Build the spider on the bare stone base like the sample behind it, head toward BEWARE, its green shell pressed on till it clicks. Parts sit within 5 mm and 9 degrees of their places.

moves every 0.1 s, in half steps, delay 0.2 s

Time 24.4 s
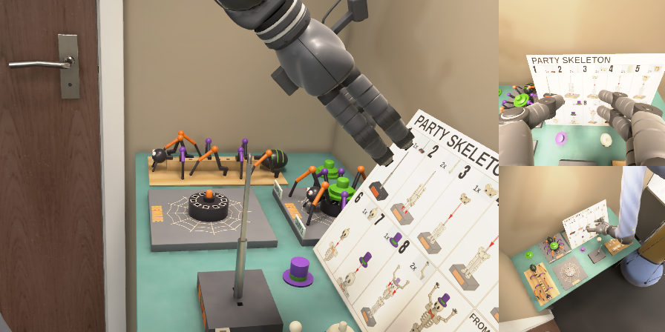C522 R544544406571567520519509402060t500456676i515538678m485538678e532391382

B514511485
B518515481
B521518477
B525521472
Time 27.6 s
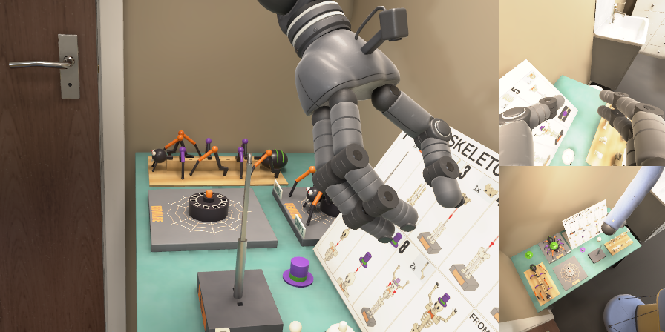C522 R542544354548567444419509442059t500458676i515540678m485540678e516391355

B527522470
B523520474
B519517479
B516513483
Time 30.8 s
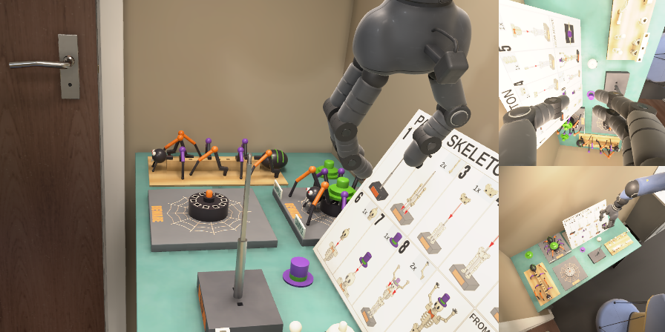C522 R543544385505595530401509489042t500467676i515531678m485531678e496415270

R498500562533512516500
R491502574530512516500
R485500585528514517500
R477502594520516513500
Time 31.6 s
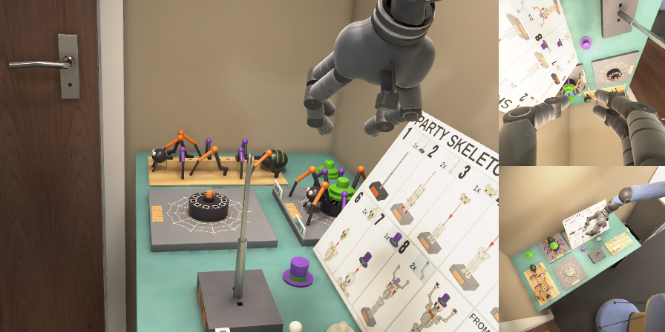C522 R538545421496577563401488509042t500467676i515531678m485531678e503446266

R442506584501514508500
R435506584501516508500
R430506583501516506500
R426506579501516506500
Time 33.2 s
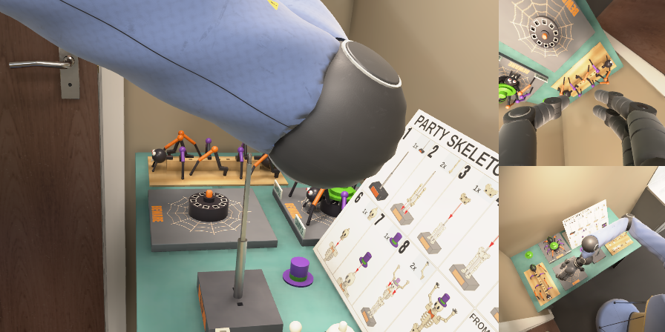C522 R481555490513581557419476553042t500467676i515531678m485531678e516524350

R453518547491510498500e516426594
R454518546491510498500e509428593
R454520543491510495500e504424599
R454522543491510495500e494422605
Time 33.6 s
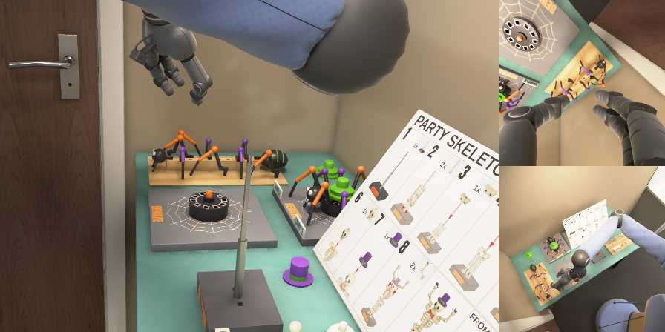C522 R471559501519584551423480561042t500467676i515531678m485531678e520509373

R453524544490510497500e485418610
R452528549487510495500e471414625
R453530547485510493500e459418628
R459526539488510493500e455432610
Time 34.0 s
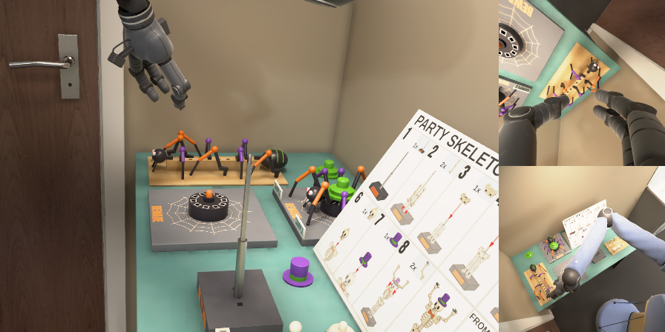C522 R462566511526586544428487568042t500467676i515531678m485531678e519491397

R469518529491508495500e460452580
R477512520492506497500e467468558
R482508514494504498500e475478542
R485506509497502498500e482478529
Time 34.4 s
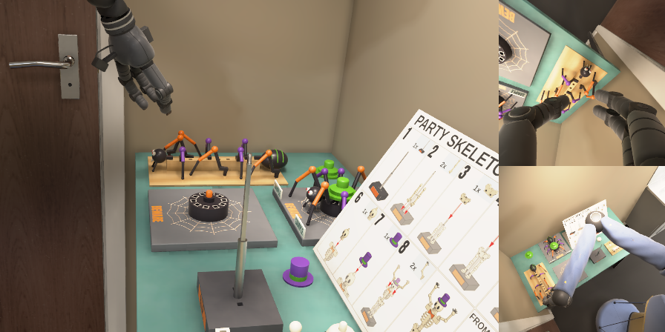C522 R455571519533588534432496574042t500467676i515531678m485531678e509476422

R489504507497502498500e487478523
R491500505e489478517
R495500503e494482508
hold
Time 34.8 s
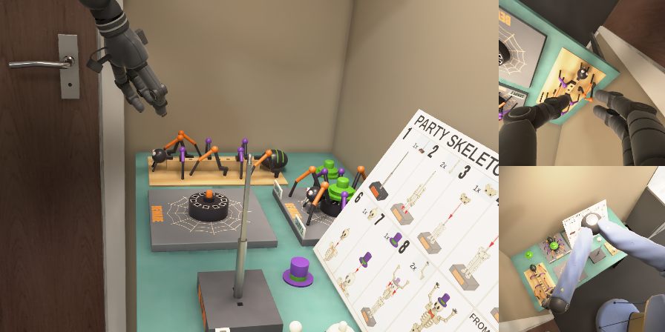C522 R453573521535588531434500575042t500467676i515531678m485531678e504469431

R496498499
hold
hold
hold
R492490497e500490500
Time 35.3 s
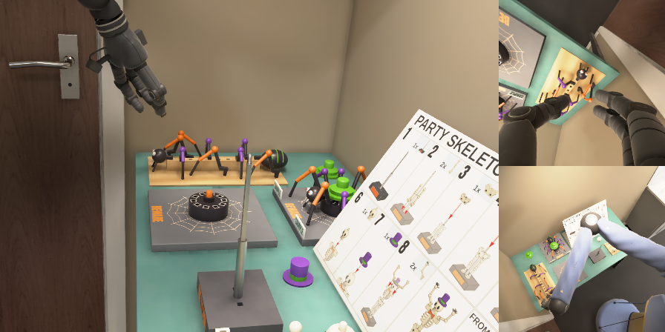C522 R452573522535588531434500575042t500467676i515531678m485531678e503467432

R489488491e498474503
R490508490e497472508
R496536492e494482508
R502558497e490486515
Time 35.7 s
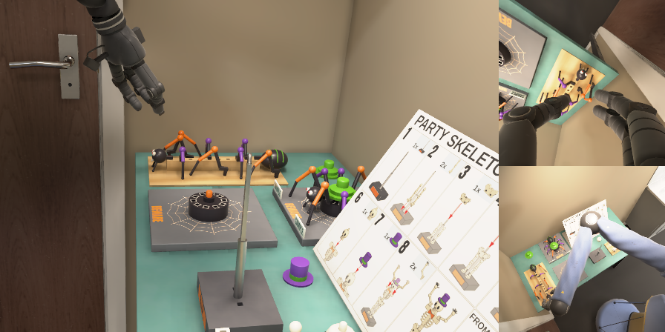C522 R451572521535588531434500575042t500467676i515531678m485531678e503463433

R508566503e484482523
R506562505e490502515
R503546505
R502532504
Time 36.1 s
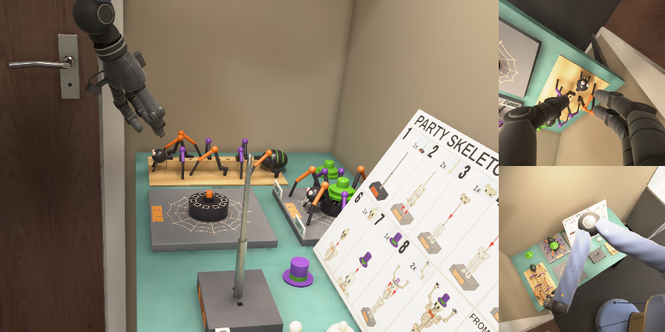C522 R453586521536588531434500575042t500467676i515531678m485531678e499459438

R502524501
R500518500
R499512502
R499506502
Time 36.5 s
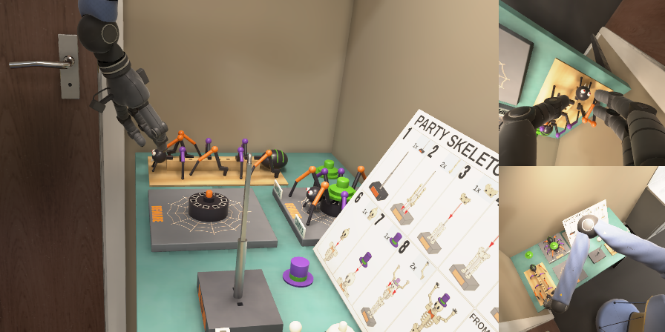C522 R454594522535588531434500575042t500467676i515531678m485531678e499463438

R497502500
hold
hold
R498498499
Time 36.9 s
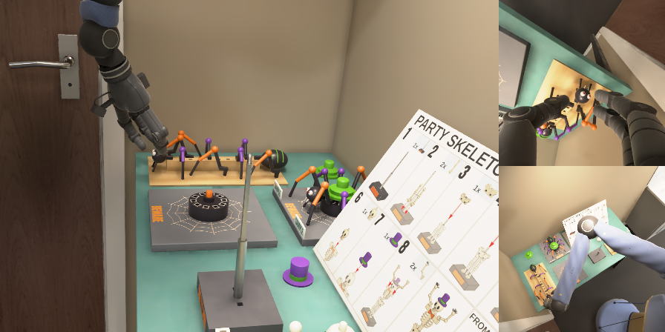C522 R454595522535588531434500575042t500467676i515531678m485531678e499465438

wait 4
R499502502
R500508503
R503516505
R508520509
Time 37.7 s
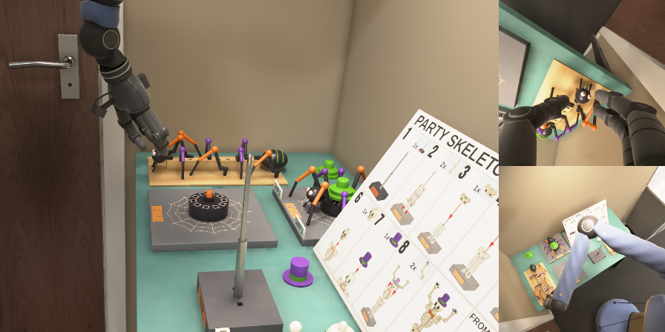C522 R454596522535588531434500575042t500467676i515531678m485531678e499465438

R508520509
R505516507e497512500
R503510502e497506500
R499504502
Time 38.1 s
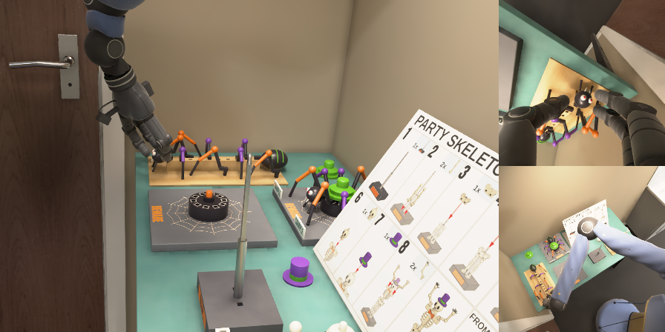C522 R456601524535588531434500575042t500467676i515531678m485531678e499469438

hold
R498498499
hold
hold
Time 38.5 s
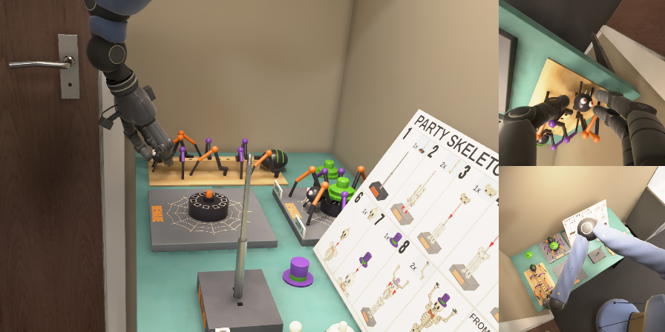C522 R457603524535588531434500575042t500467676i515531678m485531678e498469438

Rt500503500i500496500m500496500
Rt500504500i500495500m500495500
Rt500504500i500495500m500495500
Rt500504500i500495500m500495500
Rt500504500i500495500m500495500
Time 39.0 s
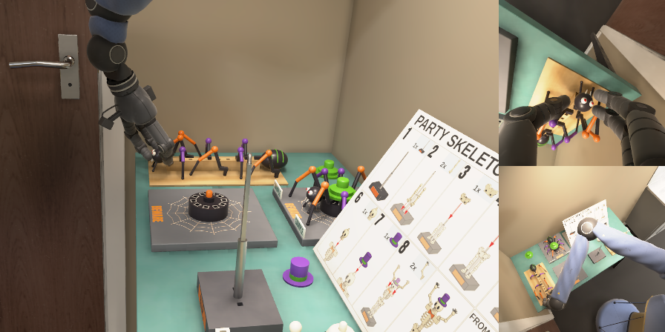C522 R457602524535588531434500575037t500469676i515528678m485528678e499469438

Rt500504500i500495500m500495500
Rt500504500i500495500m500495500
Rt500499500i500500499m500495500
Rt500501500i500499500m500499500
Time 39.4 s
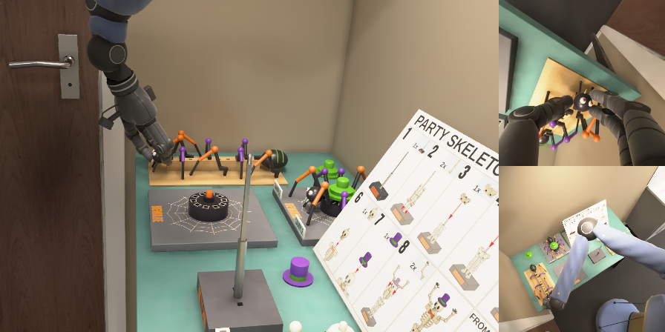C522 R457602524535588531434500575027t500474676i515523678m485523678e499469438

R497498500t500506498i500495498m500497498
Rt500511496i500491497m500494497
Rt500510497i500492498
hold
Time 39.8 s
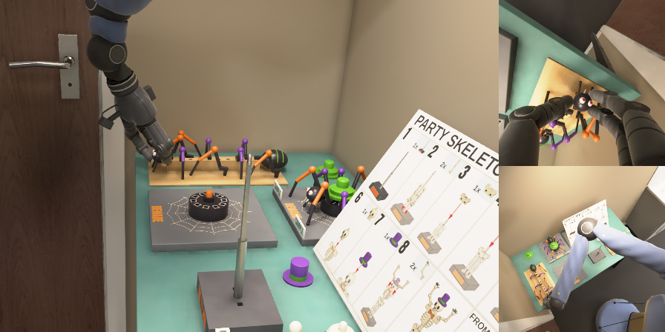C522 R457602524535588531434500575025t500474676i515522678m485521678e499469438

hold
R497494500
R497488500
R498484499
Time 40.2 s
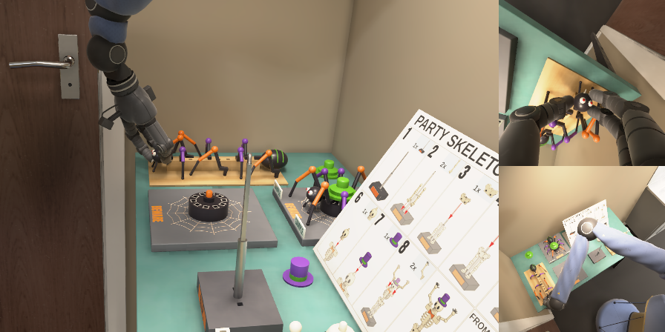C522 R457602524535588531434500575023t500475676i515522678m485520677e499469438

R498480499
R497474500
R497472500
R497472500
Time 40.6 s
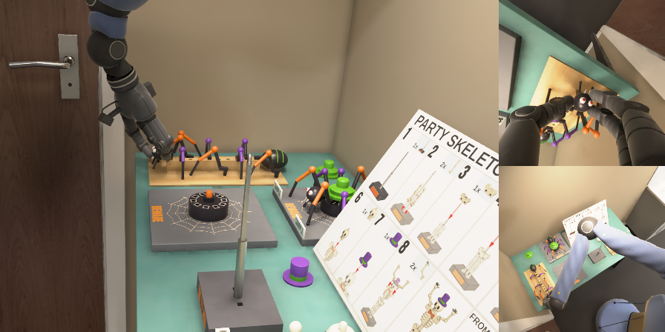C522 R457600524535588531434500575023t500475676i515522678m485520677e499468438

R498474499
R498478499
R497484500
hold
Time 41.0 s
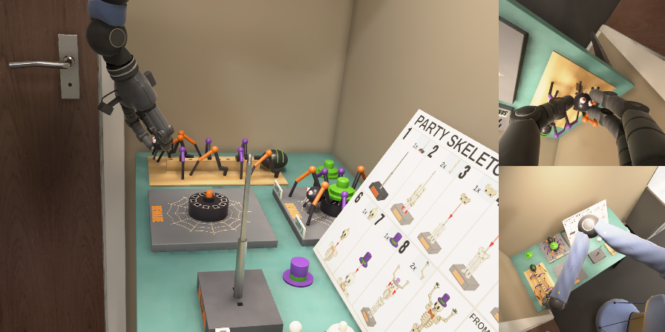C522 R457594524535588531434500575023t500475676i515522678m485520677e500464437

hold
hold
R498488499e502490501
R498476496
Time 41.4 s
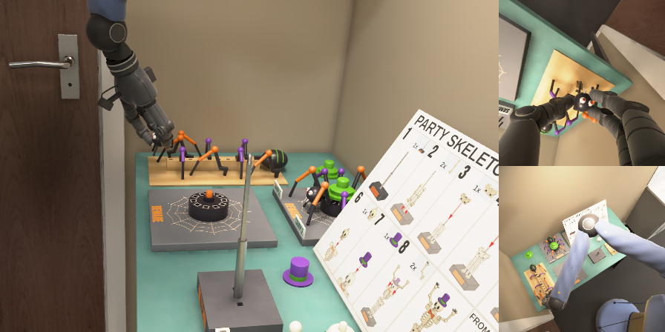C522 R457592524535588531434500575023t500475676i515522678m485520677e500463437

R500468490
R504468478498500499500
R512476456
R518486435
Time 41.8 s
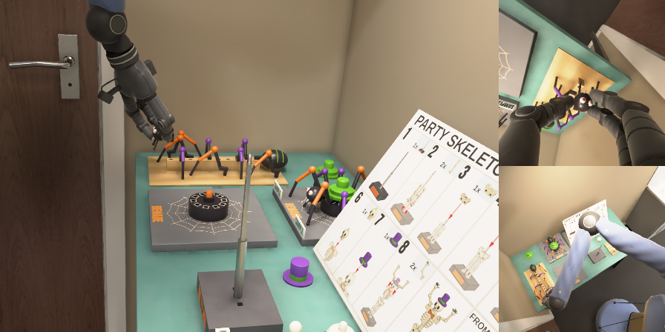C522 R458588523535588531434500575023t500475676i515522678m485520677e500460436

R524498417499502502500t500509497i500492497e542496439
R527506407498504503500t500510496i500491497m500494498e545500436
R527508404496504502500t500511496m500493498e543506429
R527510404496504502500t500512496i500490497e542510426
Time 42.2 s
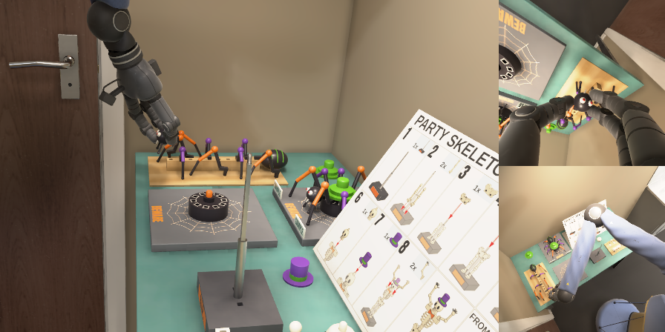C522 R463586507535589530434500576023t500475676i515522678m485520677e507457426

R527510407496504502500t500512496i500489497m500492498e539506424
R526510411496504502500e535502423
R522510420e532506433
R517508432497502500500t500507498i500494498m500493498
